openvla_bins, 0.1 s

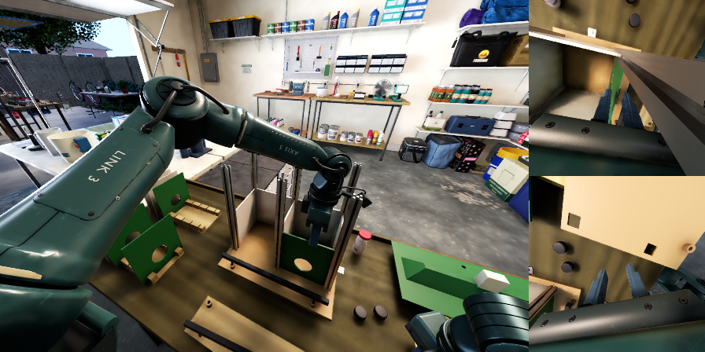R 279 356 307, 0 86 51, 14 51 -85, 34. L 132 162 461, -4 90 43, -42 38 -83, 20. Base. Head 19 31. Camera 572, 0 -86 -51

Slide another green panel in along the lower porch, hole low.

128 128 128 128 128 128 79 126 112 119 128 126 127 47 128 128 128 128 128
